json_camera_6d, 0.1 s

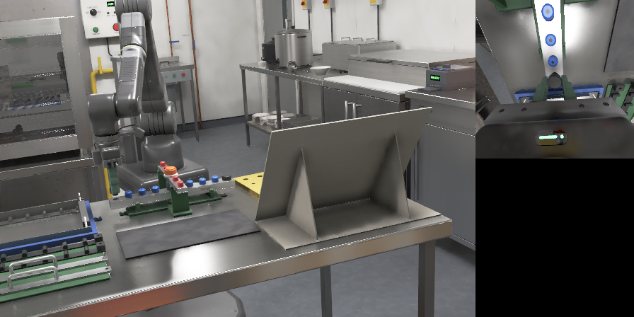R -339 80 1509, 8 96 26, 33 22 -92, 26. Base. Camera 524, -8 -96 -26
{"arm": {"position": [-0.339, 0.080, 1.509], "rotation": [0.941, -0.154, 0.300, 0.328, 0.218, -0.919], "gripper": 0.026}, "base": [0.000, 0.000, 0.000]}

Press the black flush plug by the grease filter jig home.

{"arm": {"position": [-0.339, 0.090, 1.513], "rotation": [0.941, -0.154, 0.300, 0.329, 0.218, -0.919], "gripper": 0.000}, "base": [0.000, 0.000, 0.000]}
